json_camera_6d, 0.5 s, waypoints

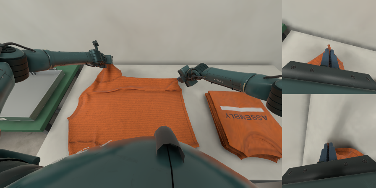R 249 -95 746, -12 4 99, 54 84 3, 4. L -220 -212 763, 0 -18 98, 100 -2 -1, 4. Base. Head 10 50. Camera 1378, 0 -64 -77
{"right": {"position": [0.249, -0.095, 0.746], "rotation": [0.834, -0.539, 0.121, 0.540, 0.841, 0.029], "gripper": 0.004}, "left": {"position": [-0.220, -0.212, 0.763], "rotation": [-0.018, -0.983, -0.185, 1.000, -0.017, -0.007], "gripper": 0.004}, "base": [0.000, 0.000, 0.000], "head": [0.176, 0.873]}

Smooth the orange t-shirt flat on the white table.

{"right": {"position": [0.249, -0.110, 0.752], "rotation": [0.835, -0.537, 0.117, 0.536, 0.843, 0.044], "gripper": 0.001}, "left": {"position": [-0.219, -0.240, 0.730], "rotation": [-0.001, -0.978, -0.209, 1.000, 0.004, -0.024], "gripper": 0.005}, "base": [0.000, 0.000, 0.000], "head": [0.176, 0.872]}
